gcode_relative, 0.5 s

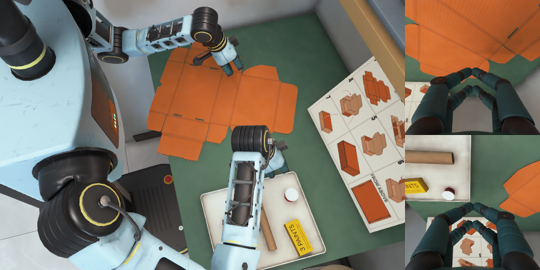R 471 -144 132, 42 0 -91, 1 100 0, 0, tips 19 -5 130, 19 8 131, -19 7 130, -19 -7 130. L 472 195 132, 42 0 -91, 1 100 0, 0, tips 19 5 130, 19 -8 130, -19 -6 130, -19 7 130. Base. Camera 231 -365 901, 9 42 -90, 96 -29 -4

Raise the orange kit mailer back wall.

T1 G91 G1 X-65.9 Y66.9 Z-26.8 A-0.2 B-2.5 C-5.2 S0.0
T2 G91 G1 X33.7 Y77.4 Z-29.7 A2.2 B-2.6 C-4.6 S0.0
